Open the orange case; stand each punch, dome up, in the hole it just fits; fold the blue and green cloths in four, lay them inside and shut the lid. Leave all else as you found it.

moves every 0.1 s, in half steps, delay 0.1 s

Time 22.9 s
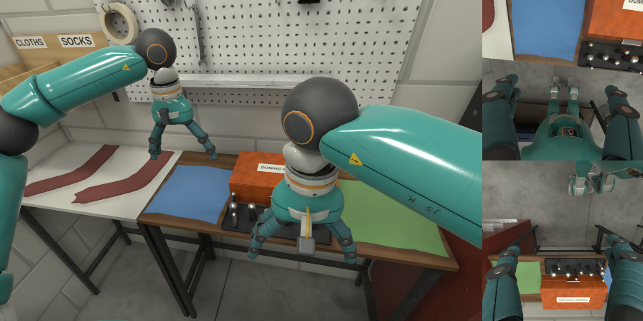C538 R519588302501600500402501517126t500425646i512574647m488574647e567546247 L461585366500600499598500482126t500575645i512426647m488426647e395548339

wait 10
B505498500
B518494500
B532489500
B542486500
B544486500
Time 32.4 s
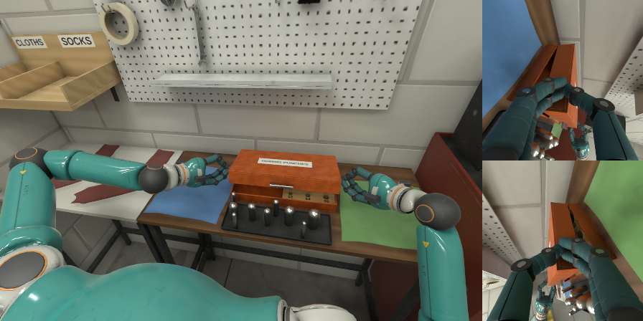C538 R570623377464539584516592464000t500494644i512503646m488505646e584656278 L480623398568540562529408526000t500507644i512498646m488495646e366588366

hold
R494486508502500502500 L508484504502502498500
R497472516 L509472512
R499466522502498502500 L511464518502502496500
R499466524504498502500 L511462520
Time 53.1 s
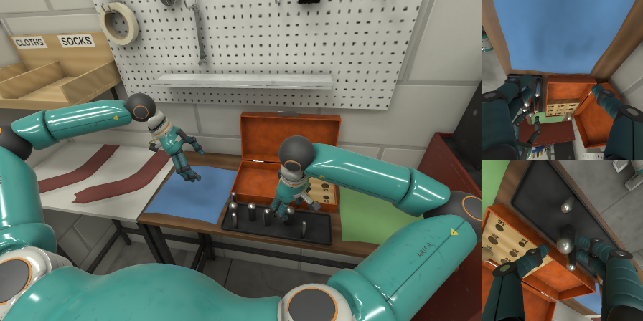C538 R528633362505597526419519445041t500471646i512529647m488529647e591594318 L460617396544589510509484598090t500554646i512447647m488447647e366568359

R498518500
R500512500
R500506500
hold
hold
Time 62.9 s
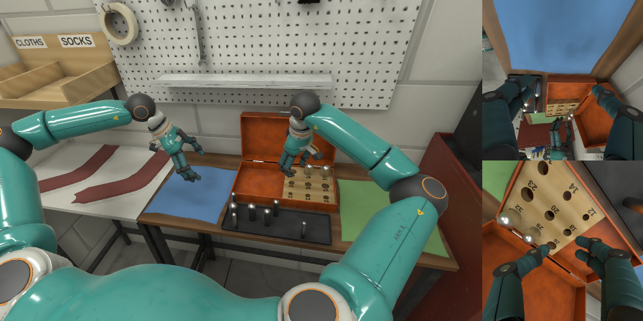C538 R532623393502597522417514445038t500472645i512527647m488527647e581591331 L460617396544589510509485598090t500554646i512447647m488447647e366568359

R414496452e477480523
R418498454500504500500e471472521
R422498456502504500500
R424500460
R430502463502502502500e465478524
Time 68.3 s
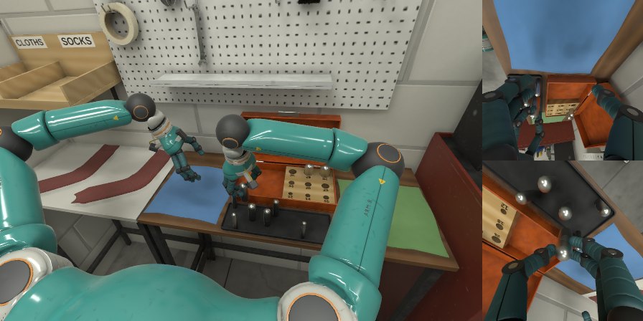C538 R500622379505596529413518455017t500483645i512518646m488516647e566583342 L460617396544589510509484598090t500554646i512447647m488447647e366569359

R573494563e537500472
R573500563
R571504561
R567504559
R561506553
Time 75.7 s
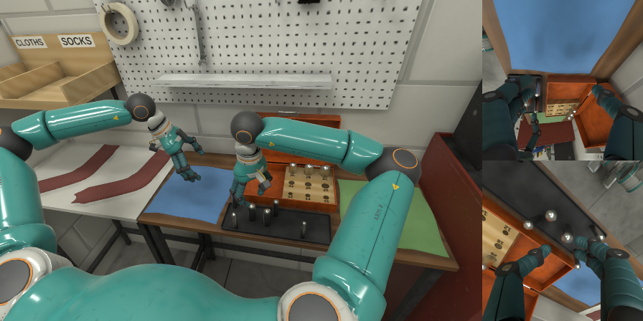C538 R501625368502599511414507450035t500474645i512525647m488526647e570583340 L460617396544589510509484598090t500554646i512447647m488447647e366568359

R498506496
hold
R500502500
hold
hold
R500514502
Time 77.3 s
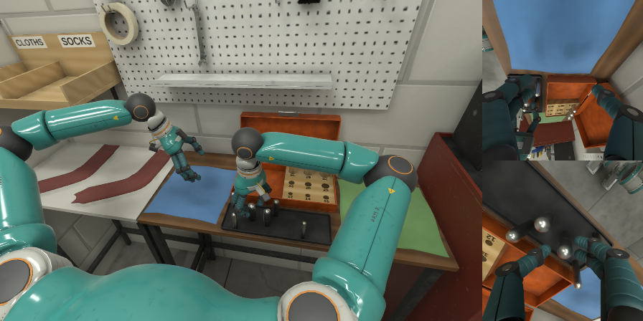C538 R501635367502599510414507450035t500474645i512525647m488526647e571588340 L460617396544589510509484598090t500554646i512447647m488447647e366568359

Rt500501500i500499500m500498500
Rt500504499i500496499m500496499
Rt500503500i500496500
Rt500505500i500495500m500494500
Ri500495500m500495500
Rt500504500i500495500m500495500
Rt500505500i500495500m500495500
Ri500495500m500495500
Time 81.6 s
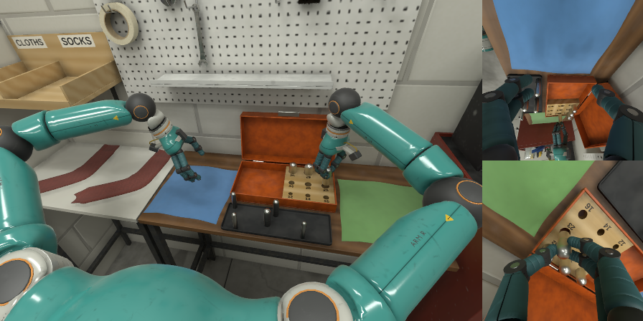C538 R561626392501599510414506450012t500485645i512515647m488514646e589587320 L460617396544589510509485598090t500554646i512447647m488447647e366569359

hold
hold
hold
R500504498
R500508498498500502500
R500508500498500504500
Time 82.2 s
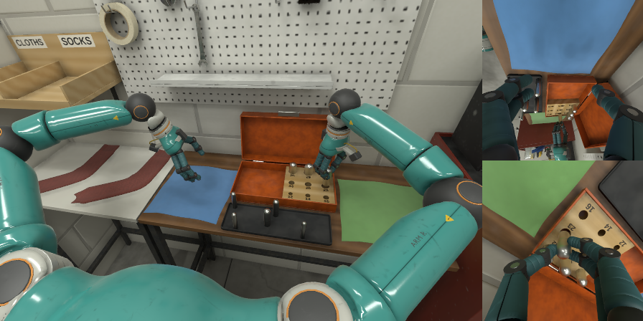C538 R561627391501599510414506450012t500485645i512515647m488514646e589587319 L460617396544589510509485598090t500554646i512447647m488447647e366569359

R500506502498500504500
R500506500498500502500
R500510500498500502500
R500512500
R500514500
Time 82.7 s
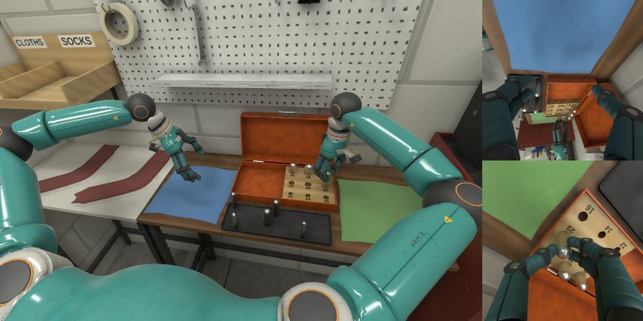C538 R561630391498600508414503450012t500485645i512515647m488514646e589589320 L460617396544589510509485598090t500554646i512447647m488447647e366569359

R500516500
R500516500
R500514500
R500510500
R500506498
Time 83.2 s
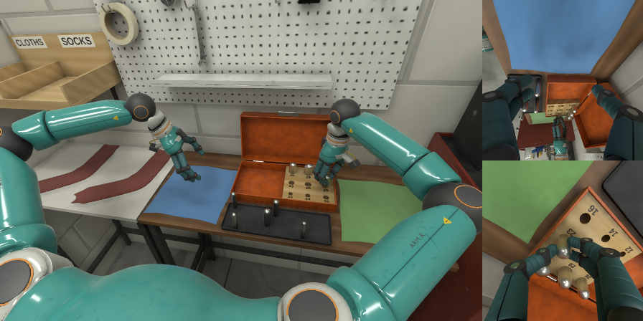C538 R561634392498600508414503450012t500485645i512515647m488514646e590590319 L460617396544589510509485598090t500554646i512447647m488447647e366569359

R500504498
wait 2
R502502500t500509496i500492497m500493497
Rt500503499i500497499m500498499
Rt500499500i500501500m500501500
Rt500498500i500502500m500502500
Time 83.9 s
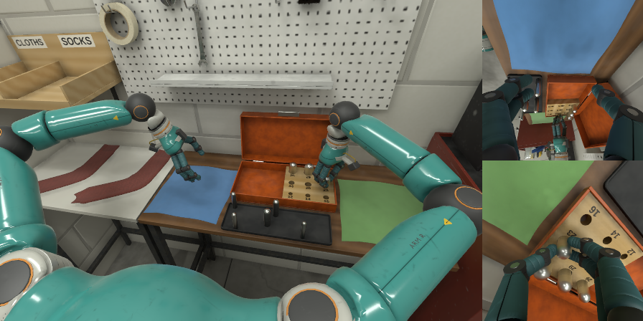C538 R561635391498600508414503450013t500484645i512515647m488514646e590590319 L460617396544589510509484598090t500554646i512447647m488447647e366569359

Rt500497500i500503500m500503500
Rt500496500i500504500m500504500
Rt500494500i500506500m500507500
Rt500496500i500504500m500505500
hold
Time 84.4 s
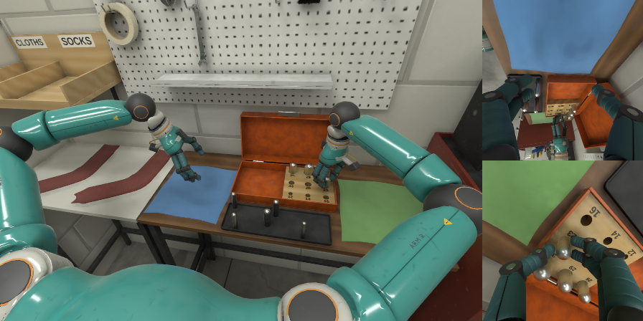C538 R561635391498600508414503450026t500478645i512521647m488521647e590590319 L460617396544589510509485598090t500554646i512447647m488447647e366569359

hold
R498498500
R498488500
R500476500
R500464500
R500460500
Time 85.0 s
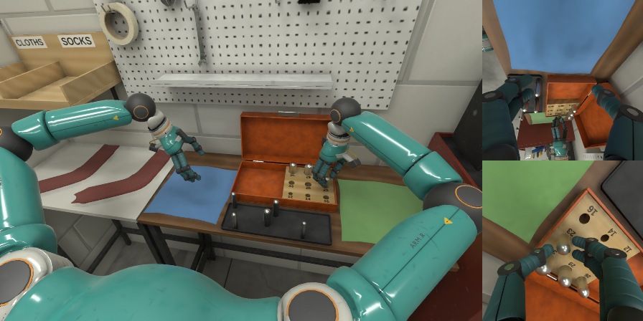C538 R561630391498600508414503450027t500477645i512522647m488522647e589589319 L460617396544589510509484598090t500554646i512447647m488447647e366569359

R500474500
R500492500
hold
hold
R483488479t500498500i500501500m500501500
R464476460
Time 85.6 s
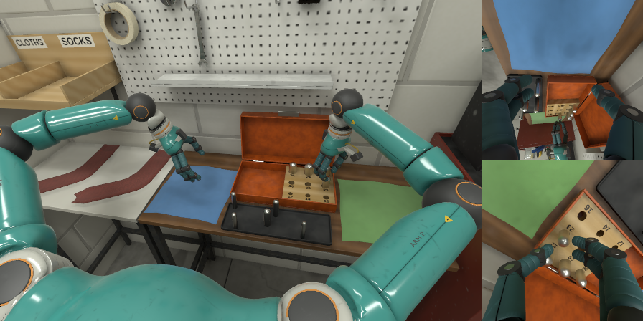C538 R560626390498600508414503450028t500477645i512522647m488522647e589587319 L460617396544589510509485598090t500554646i512447647m488447647e366569359

R446474455t500499500
R432482457e498484498
R420486460
R416490464500500498500
R420496468
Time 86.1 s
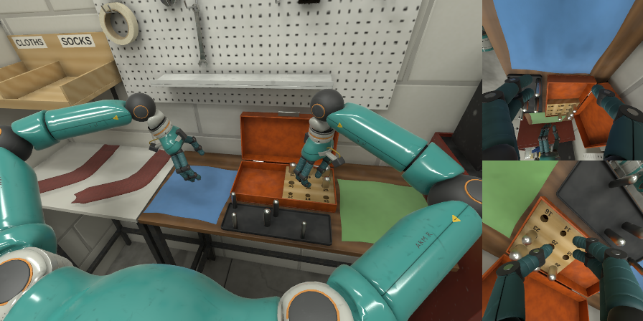C538 R541621378500600509414504450030t500476645i512523647m488523647e588584320 L460617396544589510509485598090t500554646i512447647m488447647e366568359

R425498474
R433502477
R441506479
R453508482500500500500
R463510486500500498500
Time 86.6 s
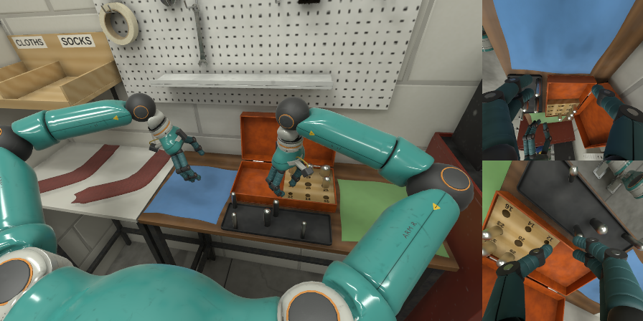C538 R524622372500600509414505450030t500476645i512523647m488523647e584584326 L460617396544589510509485598090t500554646i512447647m488447647e366568359

R473512489
R484512493
R492512494
R496510496
hold
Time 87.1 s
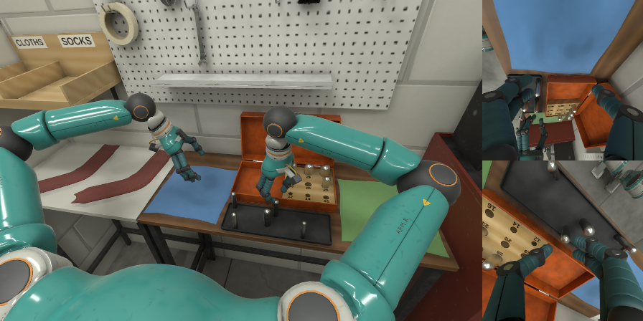C538 R519625370501600509414505450030t500476645i512523647m488523647e581585329 L460617396544589510509484598090t500554646i512447647m488447647e366568359

hold
hold
R502514500
R502528500
R500532500
R500528500
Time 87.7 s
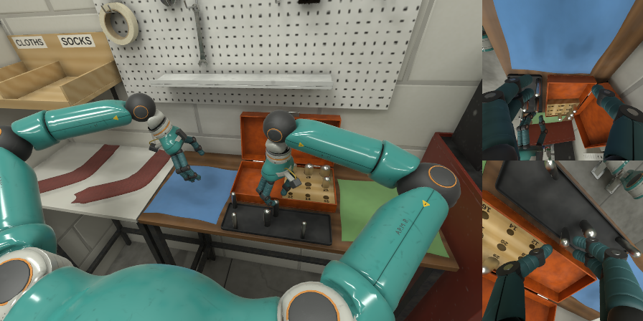C538 R519628370501600509414505450030t500476645i512523647m488523647e582586329 L460617396544589510509484598090t500554646i512447647m488447647e366568359

R500522500
R500518500e502502498
R500512500e498498500
R500506500
hold
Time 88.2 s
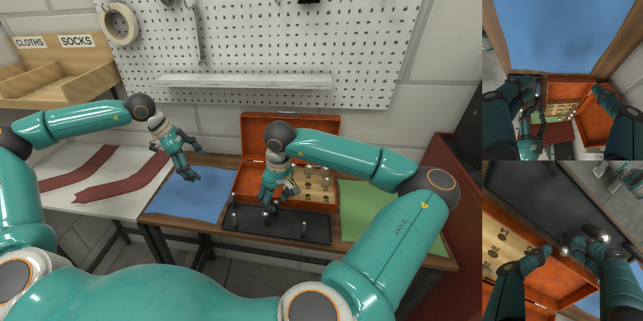C538 R519634370501600509414505450030t500476645i512523647m488523647e582588329 L460617396544589510509485598090t500554646i512447647m488447647e366569359

hold
Ri500499500
Rt500503499i500497499m500497499
Rt500502500i500498500m500498500
Rt500502500i500498500m500497500
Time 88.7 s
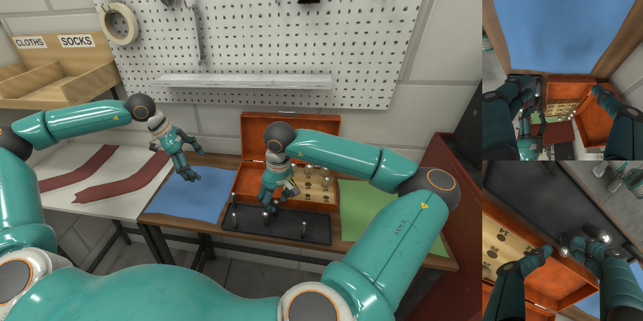C538 R519634370501600509414505450027t500477645i512521646m488522646e582588329 L460617396544589510509484598090t500554646i512447647m488447647e366569359

Ri500498500
Rt500504500i500495500m500495500
Rm500495500
Rt500504500i500496500m500495500
Rt500504500i500496500m500495500
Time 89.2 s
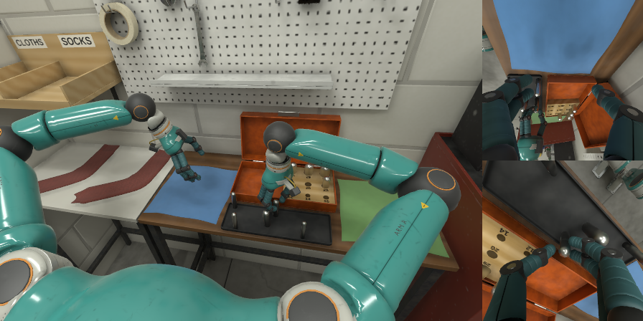C538 R519634370501600509414505450017t500482645i512516646m488516647e582588329 L460617396544589510509484598090t500554646i512447647m488447647e366569359

Rt500504500i500496500m500495500
Rt500504500i500495500m500495500
Rt500504500i500495500m500495500
Rt500499500i500499500m500499500
Rt500503499i500498499m500498499
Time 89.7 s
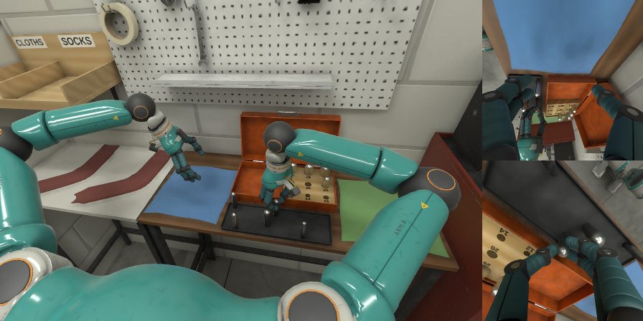C538 R519634370501600509414505450010t500485646i512512647m488511647e582588329 L460617396544589510509484598090t500554646i512447647m488447647e366569359

Rt500507497i500496498m500496498
Rt500509496i500495497m500494497
Rt500508497
Rt500508497i500494498m500494498
Ri500493498
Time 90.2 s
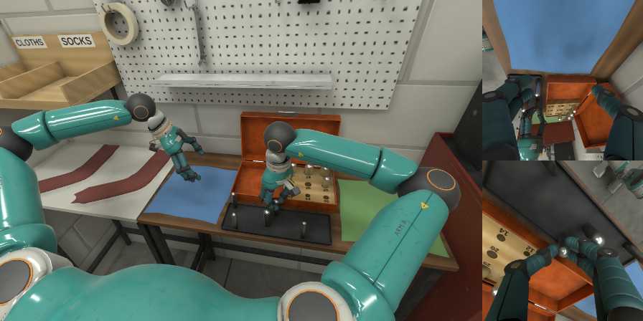C538 R519634370501600509414505450007t500486645i512512646m488510646e582588329 L460617396544589510509485598090t500554646i512447647m488447647e366569359

hold
hold
R500488500
R502474502
R507450512
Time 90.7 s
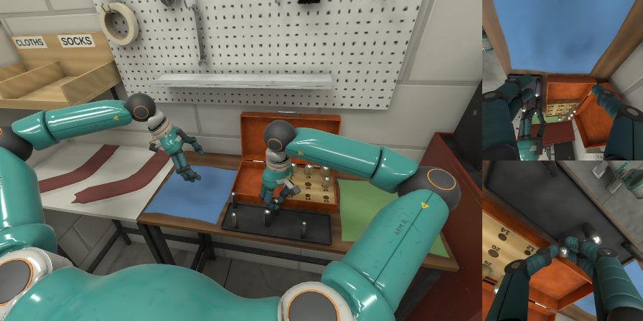C538 R519633370501600509414505450007t500487645i512512646m488510646e582588329 L460617396544589510509485598090t500554646i512447647m488447647e366569359

R513432525
R522446539
R531470553500500498500
R533490559
R533502559
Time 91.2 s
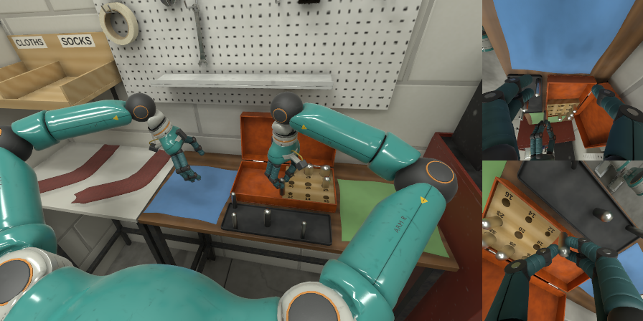C538 R526620381501600508414505450007t500487645i512512647m488510646e579584331 L460617396544589510509484598090t500554646i512447647m488447647e366569359

R531510555
R528512549
R524512541
R520510533
R515510525
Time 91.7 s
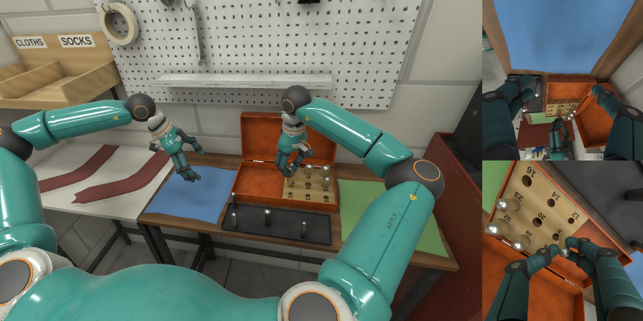C538 R533623394501600508414505450007t500487645i512512647m488510646e577586334 L460617396544589510509484598090t500554646i512447647m488447647e366569359

R511508520
R507506512
R502506508
R502504504
R502502502
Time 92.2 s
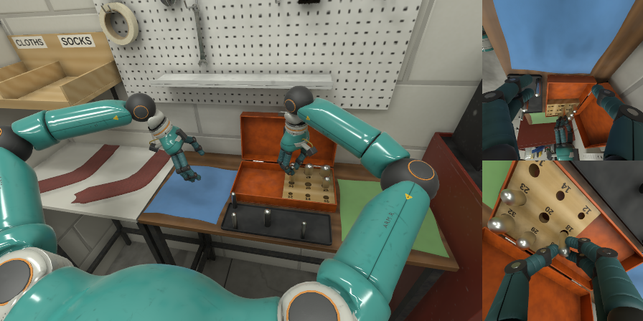C538 R535625397502600508414506450007t500487645i512512647m488510646e577587335 L460617396544589510509484598090t500554646i512447647m488447647e366569359

hold
hold
hold
R498502500498500504500
R498506500496500506500
R500508500494500506500
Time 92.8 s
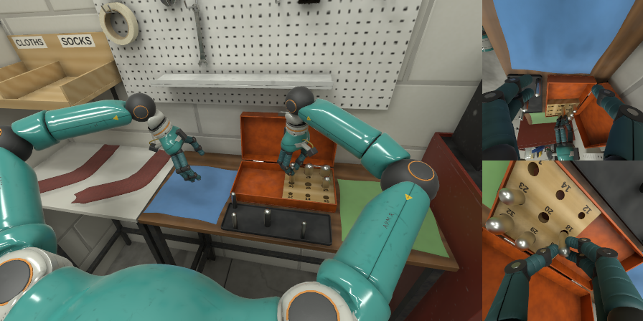C538 R535626397499600507414503450007t500487645i512512647m488510646e577588335 L460617396544589510509485598090t500554646i512447647m488447647e366569359

R502506502
R502508502498500502500
R502510502498500502500
R500514500498500502500
R500514500
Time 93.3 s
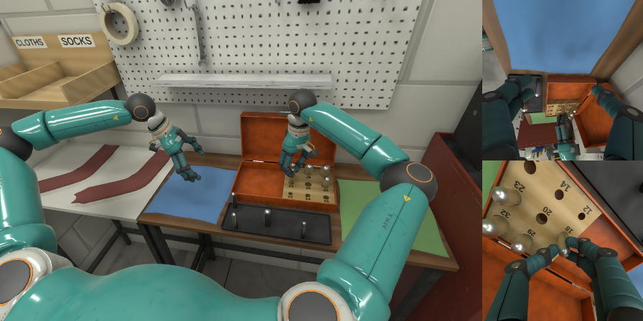C538 R535629398497600505414499450007t500487645i512512647m488510646e577589335 L460617396544589510509485598090t500554646i512447647m488447647e366569359

R500516500
R500516500e506500494
R500514500
R500508500
R500508500
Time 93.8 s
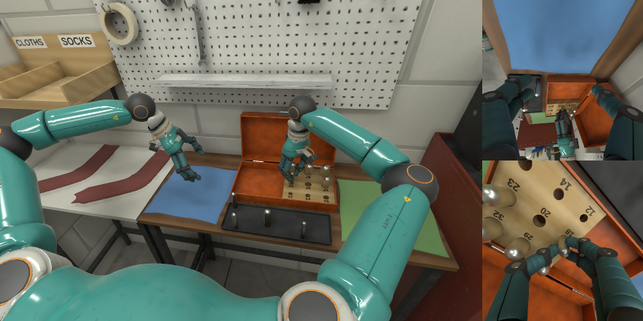C538 R535633398496600504414499450007t500487645i512512647m488510646e577590334 L460617396544589510509484598090t500554646i512447647m488447647e366568359

R500504500
hold
Rt500507498i500492497m500495498
hold
hold
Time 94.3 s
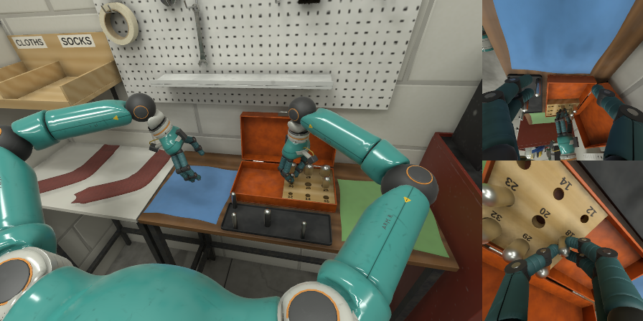C538 R535634398496600504414499450007t500486645i512512646m488510646e578591334 L460617396544589510509485598090t500554646i512447647m488447647e366568359

R500500498t500503498i500496498m500498499
Rt500500499i500501500m500499500
R500500500t500499500i500502500m500502500
Rt500498500i500503500m500503500
Rt500496500i500504500m500504500
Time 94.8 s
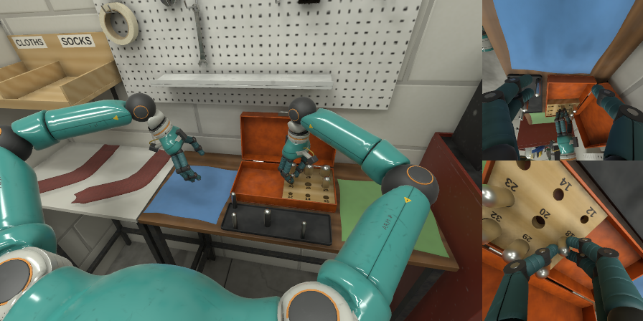C538 R535634398496600505414499450010t500485645i512514647m488511647e578591334 L460617396544589510509484598090t500554646i512447647m488447647e366568359

Rt500494500i500506500m500508500
Rt500496500
Ri500503500
hold
hold
R500494500
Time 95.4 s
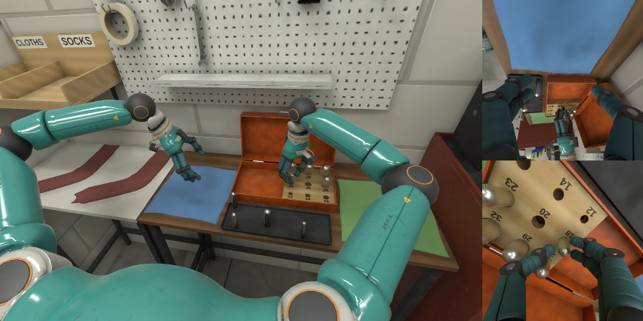C538 R535634398496600504414499450023t500480645i512519647m488519647e578591334 L460617396544589510509484598090t500554646i512447647m488447647e366568359

R500482500
R500470500
R500462498
R500466498
hold
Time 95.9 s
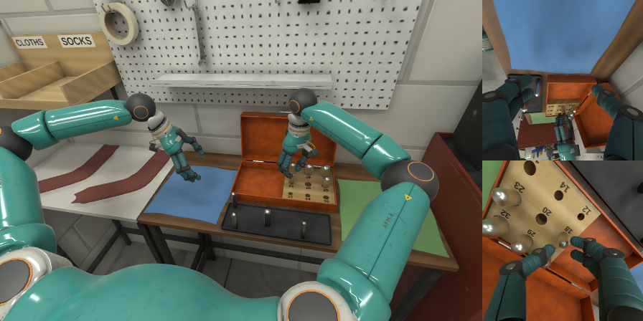C538 R535626397496600505414499450023t500480645i512519647m488519647e577587335 L460617396544589510509484598090t500554646i512447647m488447647e366568359

R500496500
hold
hold
R487488471t500495501i500505500m500504500
R473476441
R463474428i500504500m500504500
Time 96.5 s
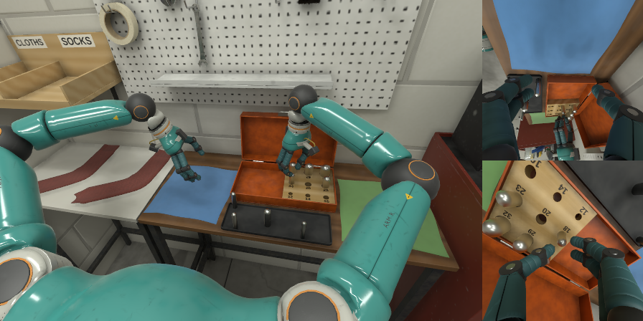C538 R534625395496600504414499450024t500479645i512520647m488520647e577587334 L460617396544589510509485598090t500554646i512447647m488447647e366568359

R454482424500500498500
R450490426500500498500
R451496430502500498500
R453502436
R457504444500500498500
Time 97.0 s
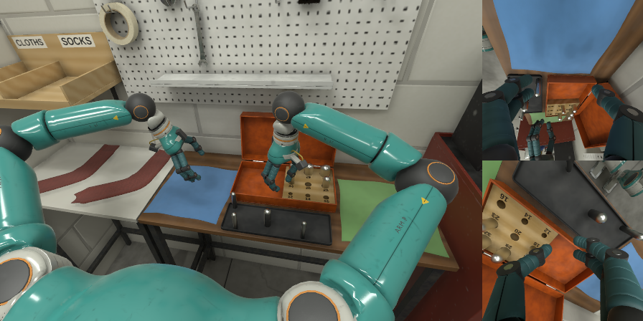C538 R520621373499600507414502450032t500475646i512524647m488524647e580584330 L460617396544589510509485598090t500554646i512447647m488447647e366568359

R464508454500500498500
R472512463502500498500e492492504
R481514473e496496502
R487514481500500498500e496500504
R493514488
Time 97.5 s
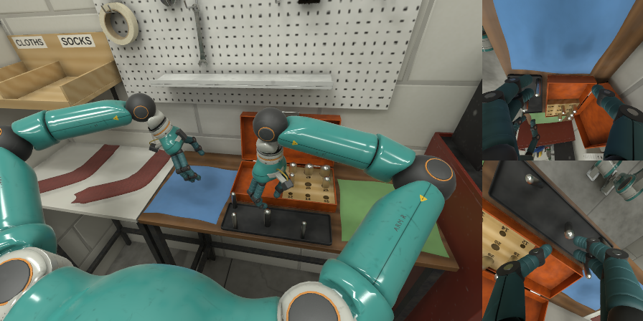C538 R513623363501600508414505450032t500475646i512524647m488524647e579582331 L460617396544589510509485598090t500554646i512447647m488447647e366568359

R496512494
hold
R500502500
hold
hold
R502514500
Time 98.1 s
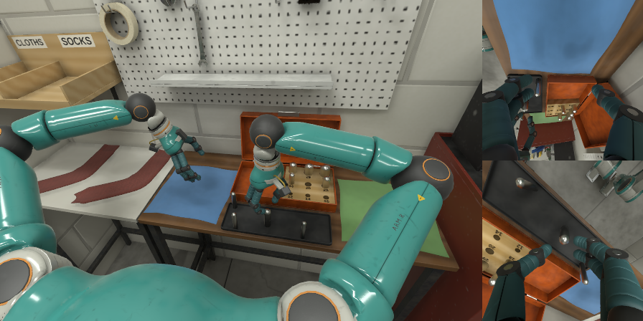C538 R512625362501600508414505450032t500475646i512524647m488524647e579583331 L460617396544589510509485598090t500554646i512447647m488447647e366568359

R502528500
R502532498
R500528500502500500500
R500522500
R500516500
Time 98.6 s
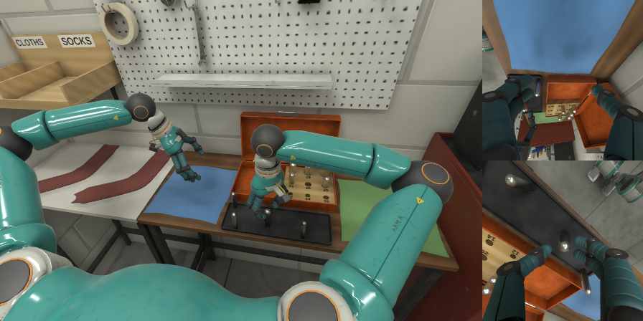C538 R512632362501600509414506450032t500475646i512524647m488524647e580587331 L460617396544589510509485598090t500554646i512447647m488447647e366568359

R500512500
R500508500
hold
hold
Rt500501500i500499500
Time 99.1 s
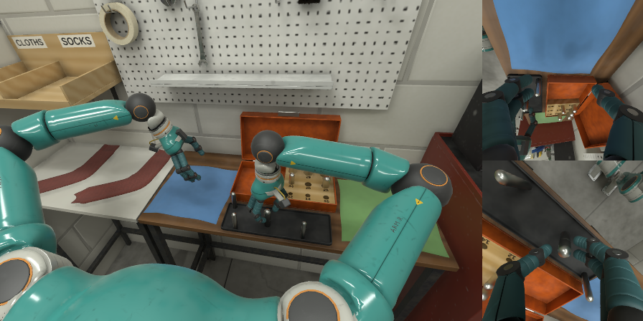C538 R512635362501600509414506450030t500476646i512523647m488524646e580588331 L460617396544589510509484598090t500554646i512447647m488447647e366568359

Rt500505498i500497499m500497499
Rt500504500i500496500m500497500
Rt500505500i500495500m500495500
Rt500504500i500496500
Rt500505500i500495500m500496500
Rt500505500i500495500m500495500
Rt500504500i500495500
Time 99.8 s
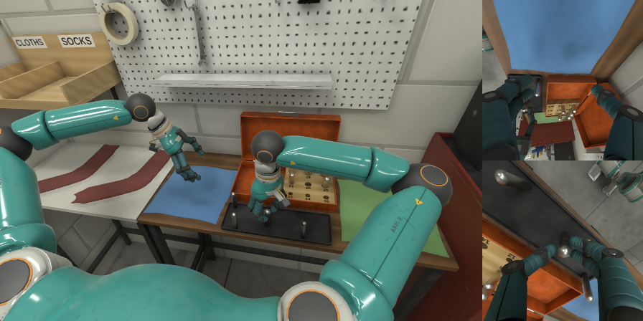C538 R512634362501600509414506450017t500483645i512517647m488518646e580587331 L460617396544589510509484598090t500554646i512447647m488447647e366568359

Rt500505500i500495500m500495500
Rt500502500i500499500m500495500
Rt500499500m500495500
Rt500502499i500498499m500499500
Rt500506498i500495498m500498499
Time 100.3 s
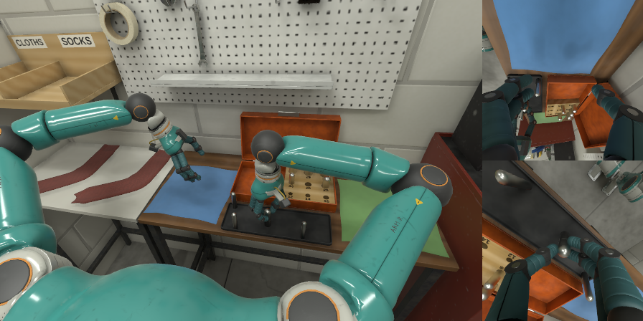C538 R512634362501600509414506450013t500484646i512515647m488513647e580587331 L460617396544589510509484598090t500554646i512447647m488447647e366568359

Rt500507498
hold
hold
Rm500497499
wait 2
R500488500
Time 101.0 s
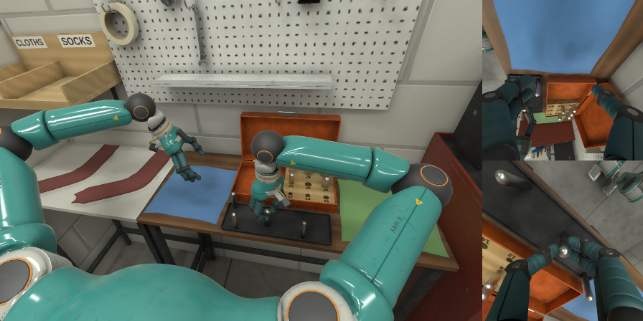C538 R512634362501600509414506450011t500486646i512515647m488514647e580587331 L460617396544589510509484598090t500554646i512447647m488447647e366568359

R502474502i500495499m500496498
R513452511
R525436525
R542446540t500506498i500494498
R557468553
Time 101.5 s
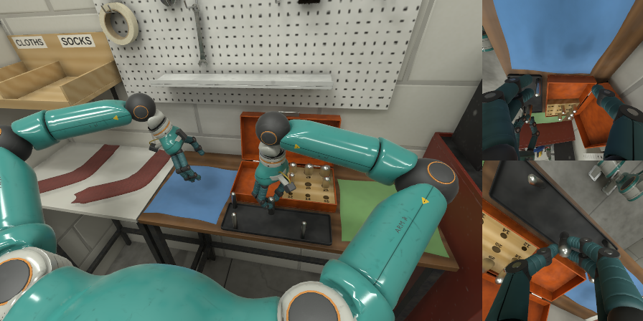C538 R517623367501600509414505450010t500486646i512515647m488513646e581583329 L459617396544589510509484598090t500554646i512447647m488447647e366568359

R567486561
R569496565
R567504563e510504490
R563508557e506502494
R554510551
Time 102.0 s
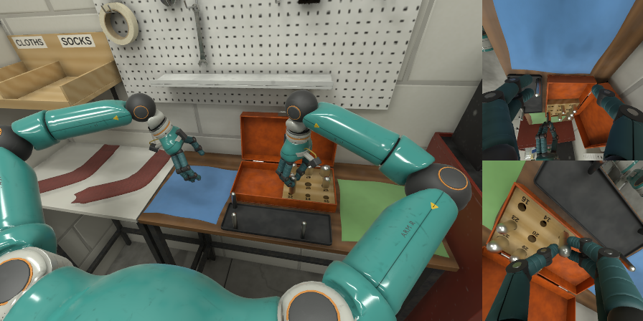C538 R536622383501600508414505450010t500486646i512515647m488513646e584584326 L460617396544589510509484598090t500554646i512447647m488447647e366568359

R548512546
R538510536
R531508529
R523508521
R517508515
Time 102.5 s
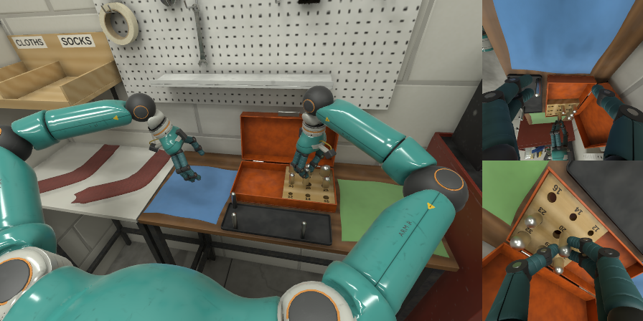C538 R545624392501600508414505450010t500486646i512514647m488513646e583586327 L460617396544589510509484598090t500554646i512447647m488447647e366568359

R511506512502500498500
R506504508
hold
R502500500
hold
R500500500
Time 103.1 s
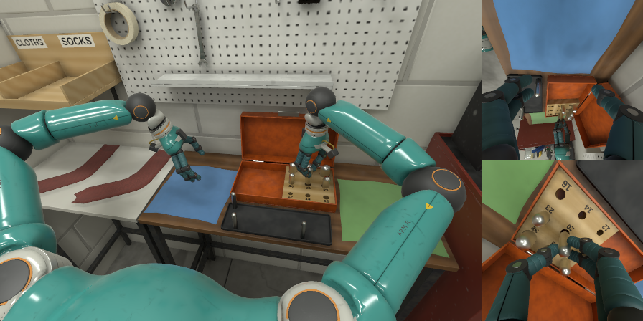C538 R548626394502600509414506450010t500486646i512515647m488513646e583587327 L460617396544589510509485598090t500554646i512447647m488447647e366568359

hold
hold
R500502500496500502500
R502506502494500502500
R502508502494500502500
R500508502
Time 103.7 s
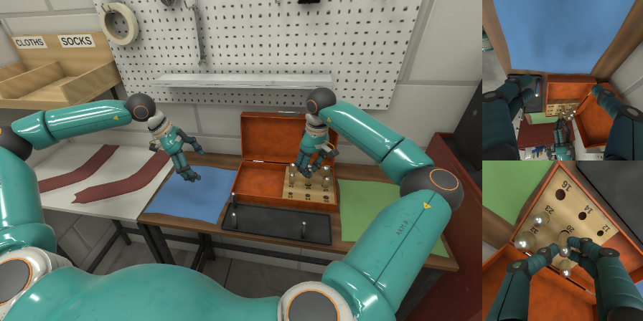C538 R548627395501600506414504450010t500486646i512515647m488513646e583587328 L460617396544589510509485598090t500554646i512447647m488447647e366568359

R500508502496500500500
R500510502
R500512500
R500514500
R500514500
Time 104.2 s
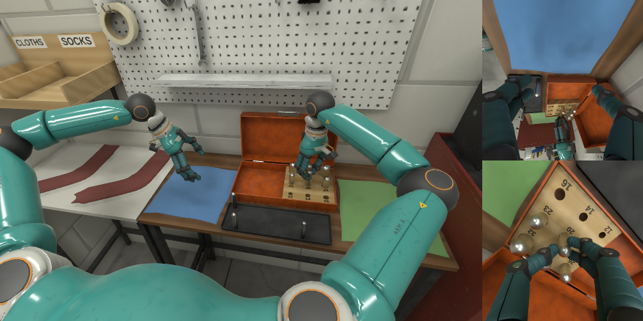C538 R548630395500600504414502450010t500486646i512515647m488513646e582589329 L460617396544589510509485598090t500554646i512447647m488447647e366568359

R500516500
R500514500
R500510500
R500506500
hold
